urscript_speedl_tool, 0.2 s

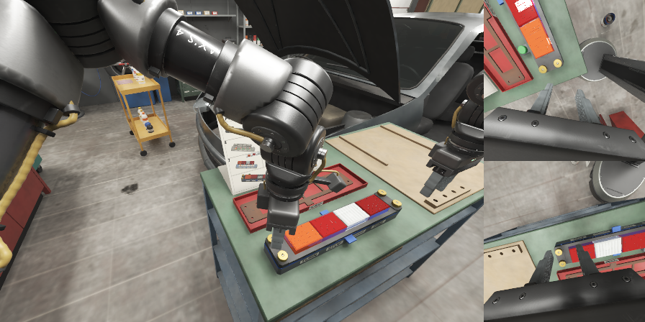R 489 362 378, 0 100 0, -92 0 -39, 44. L 73 362 252, 0 100 0, -20 0 -98, 44. Base. Camera 555, 0 59 81, 100 0 0

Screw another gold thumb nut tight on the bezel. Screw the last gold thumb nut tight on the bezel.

halt
